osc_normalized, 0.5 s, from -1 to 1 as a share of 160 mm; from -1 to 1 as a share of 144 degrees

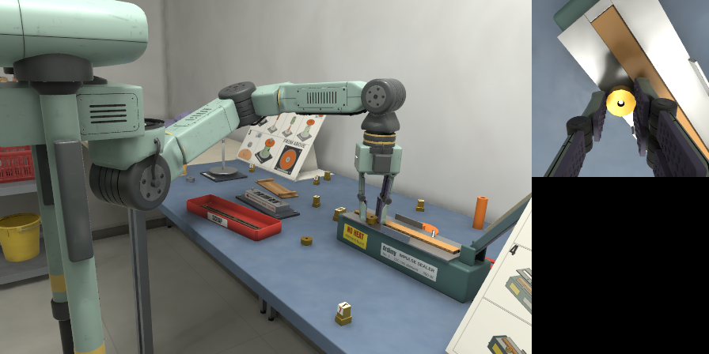R 671 -206 948, 0 0 -100, 80 -60 0, 24. Base. Camera 17 -745 1246, 55 79 -27, 82 -56 2

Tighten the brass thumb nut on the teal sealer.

[0.000, 0.000, 0.000, 0.000, 0.002, -0.433, 0.73, 0.000, 0.000, 0.000]
